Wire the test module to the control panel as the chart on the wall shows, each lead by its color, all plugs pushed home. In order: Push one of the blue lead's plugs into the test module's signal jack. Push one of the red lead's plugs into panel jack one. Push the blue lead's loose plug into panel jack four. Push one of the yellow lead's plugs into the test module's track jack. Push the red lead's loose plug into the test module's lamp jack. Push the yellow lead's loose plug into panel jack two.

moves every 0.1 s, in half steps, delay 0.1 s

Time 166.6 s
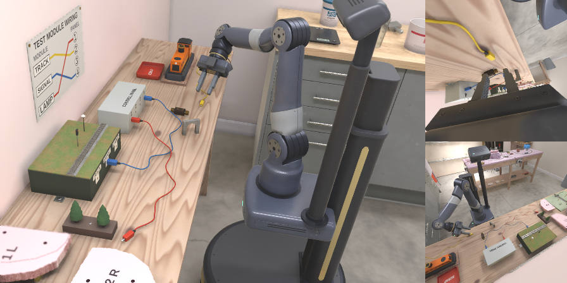C533 R507682607470570435591500458027e569611579

R500536506
R501534504
R501528502
R500520500
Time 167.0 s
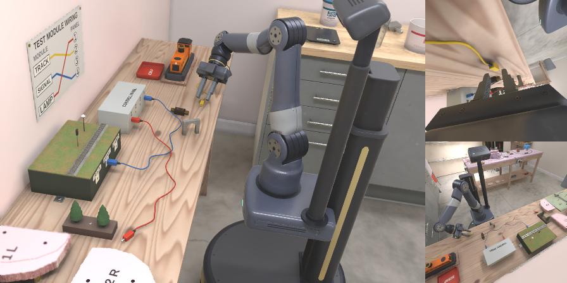C533 R507689608470570435591500457027e568612582

R500514500
hold
hold
hold
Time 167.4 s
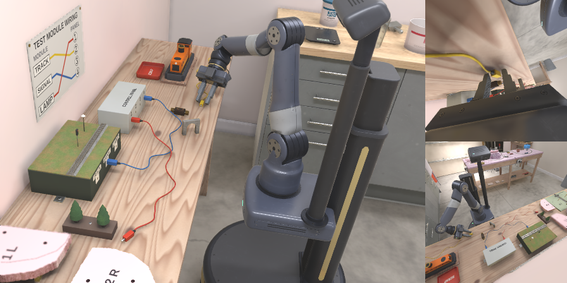C533 R507692608470570435591500457027e567612583

R501500498500500500473
hold
hold
R500498500
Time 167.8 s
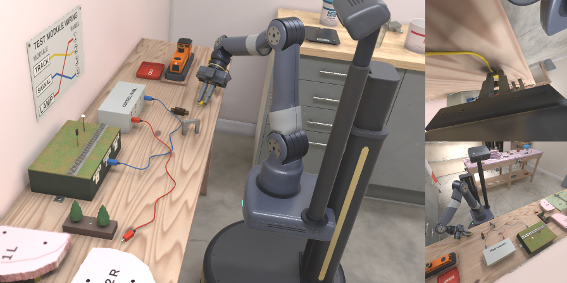C533 R507692608470570435590500457013e567612583

hold
hold
R501494498500502500500
R497482495500506500500
R496466486500508500500
